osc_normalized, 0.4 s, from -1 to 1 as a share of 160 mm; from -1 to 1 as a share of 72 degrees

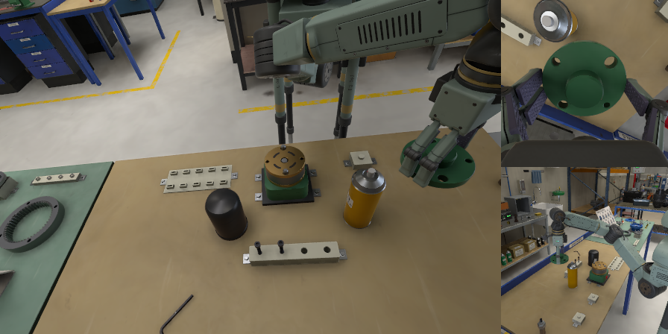R 692 236 244, 1 0 -100, -69 73 -1, 103. Base. Camera 1030 45 600, -61 -26 -75, -22 96 -15

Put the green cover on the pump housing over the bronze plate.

[-0.214, -0.634, 0.129, 0.000, 0.005, 0.058, -0.50, 0.000, 0.000, 0.000]
